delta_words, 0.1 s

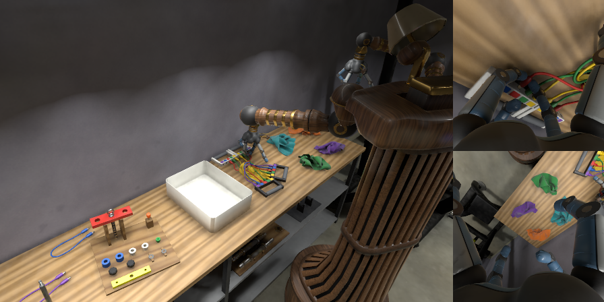R 783 644 1756, 0 100 0, -69 0 72, 163, tips 0 -148 155, 80 0 179, 0 35 132, -80 0 179. L 212 1150 1756, -8 99 -8, 73 0 -68, 165, tips 0 150 153, 17 0 179, 0 -34 132, -12 0 177. Base. Camera 1170, 3 54 84, 100 -5 0

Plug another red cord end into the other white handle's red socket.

R right 0 tipaway 0 close 1t500500500i500500500m500500500r500500500 L left 1 away 1 tipaway 0t500500500i483500490m500501500r515500490 B500500500
